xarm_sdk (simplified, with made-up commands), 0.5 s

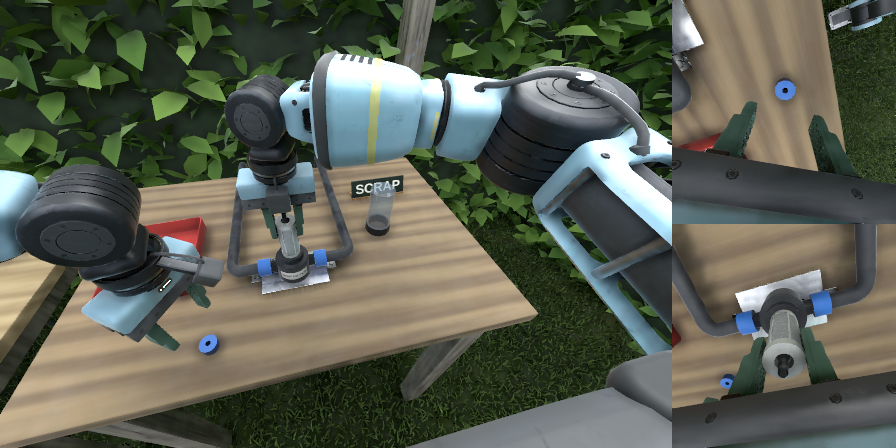R 531 3 132, 0 0 -100, -3 -100 0, 35. L 408 165 97, -1 1 -100, -86 51 1, 56. Base. Camera 202 -18 452, 70 -15 -69, -21 -98 0
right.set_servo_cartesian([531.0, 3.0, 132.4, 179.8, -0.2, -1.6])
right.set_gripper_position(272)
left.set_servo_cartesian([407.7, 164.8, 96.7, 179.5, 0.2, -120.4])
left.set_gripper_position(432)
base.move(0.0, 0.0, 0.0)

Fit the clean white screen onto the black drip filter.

right.set_servo_cartesian([531.1, 3.0, 129.4, 179.8, -0.1, -1.6])
right.set_gripper_position(196)
left.set_servo_cartesian([405.8, 163.8, 63.7, 179.7, -0.1, -121.3])
left.set_gripper_position(401)
base.move(-0.1, 0.0, 0.0)
